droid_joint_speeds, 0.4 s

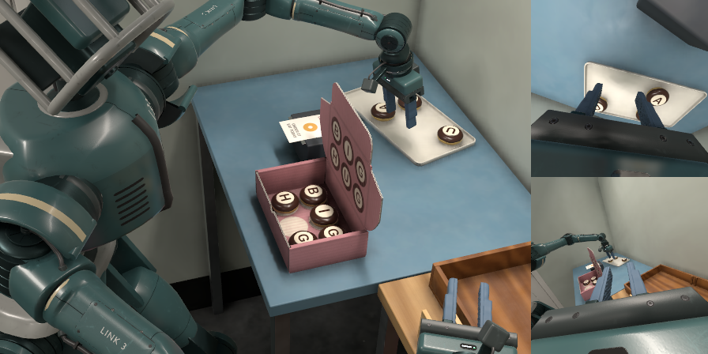R joints 76 26 -46 36 142 -89 100, 623 -150 1125, -2 100 0, 100 2 1, 28. L joints 103 74 -111 81 88 -74 -128, 484 529 906, 15 10 -98, -69 72 -3, 59. Torso joints 361. Base. Camera 541 -848 1877, -19 74 -65, 97 24 -1

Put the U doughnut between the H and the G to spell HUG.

[0.00, 0.00, 0.00, 0.01, 0.00, 0.00, 0.00, 0.75, -0.38, -0.59, 0.13, -1.03, 0.14, 0.38, -0.75, 0.46, 0.000, 0.000, 0.000, 0.000]
